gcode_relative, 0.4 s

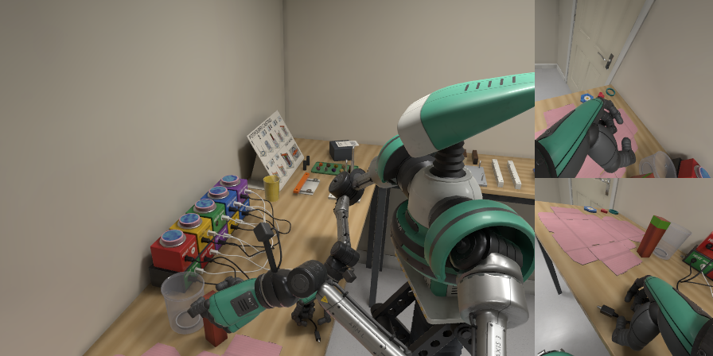R 318 -3 18, -2 31 -95, 99 11 2, 16, tips 17 25 107, 17 69 108, 7 44 74, -10 40 66, -21 39 60. L 545 235 353, 50 -73 -47, -76 -63 18, 15, tips 17 -26 106, 17 -68 107, 6 -44 74, -10 -40 66, -21 -39 60. Base. Camera 415 858 895, 1 -90 -43, -100 1 -4

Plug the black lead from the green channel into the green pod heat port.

T1 G91 G1 X-1.0 Y0.2 Z-5.9 A0.0 B0.0 C0.0 S16.1
T2 G91 G1 X0.0 Y0.0 Z0.0 A0.0 B0.0 C0.0 S14.7
